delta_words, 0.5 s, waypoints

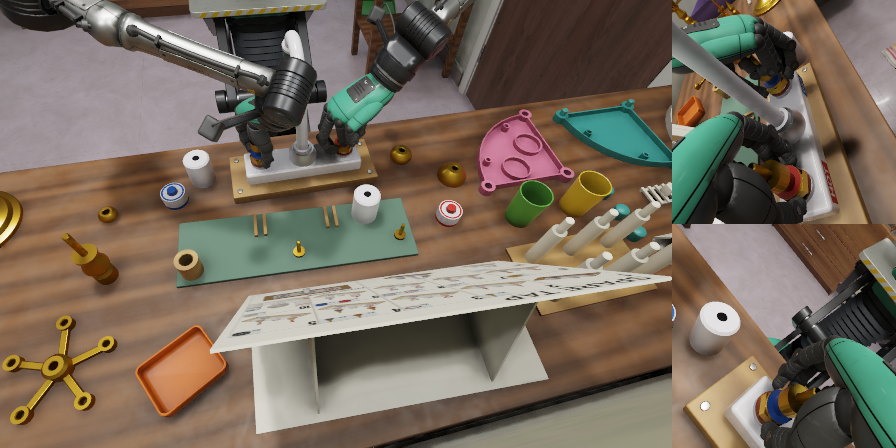R -110 502 465, 0 100 1, -55 0 84, 31, tips 16 24 124, 24 70 125, 6 69 125, -10 40 58, -22 40 52. L 38 501 499, 0 100 0, 91 0 42, 30, tips 16 -24 125, 25 -70 126, 7 -69 125, -9 -41 58, -22 -40 53. Base. Camera 1335, 4 84 54, 100 -5 0

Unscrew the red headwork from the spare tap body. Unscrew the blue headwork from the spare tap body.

R left 1 down 1 near 1 tipnear 1 cw 9 tipleft 1 open 15t499493500i500506500m500508500r500499504l500500503 L near 1 cw 8 open 16t500508500i499491500m500492500r500500503l501501503 B500500501
